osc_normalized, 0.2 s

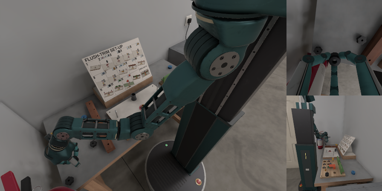R 542 -224 85, 0 0 -100, -98 19 0, 26, tips 0 -20 152, 19 11 152, -20 11 152. Base. Camera 376 144 709, -38 -58 -72, -81 59 -5

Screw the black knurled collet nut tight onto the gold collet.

[0.006, 0.021, 0.048, 0.002, 0.004, 0.011, 0.84, 0.000, 0.000, 0.000, 0.000, 0.000, 0.000, 0.000, 0.000, 0.000, 0.000, 0.000, 0.000]
